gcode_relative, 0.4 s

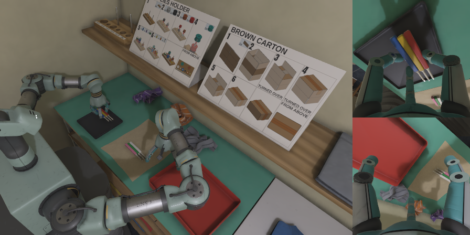R 468 -170 194, 0 0 -100, 0 100 0, 142, tips 0 -82 147, 71 41 147, -71 41 147. L 471 398 41, 0 0 -100, 100 4 0, 39, tips 0 34 147, 19 -16 144, -18 -15 144. Base. Camera 47 -579 1043, 53 46 -71, 70 -71 6

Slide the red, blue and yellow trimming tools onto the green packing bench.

T2 G91 G1 X-0.8 Y0.0 Z1.2 A0.0 B0.0 C0.0 S24.7
T2 M100 (index) 1.1 0.6 -0.2
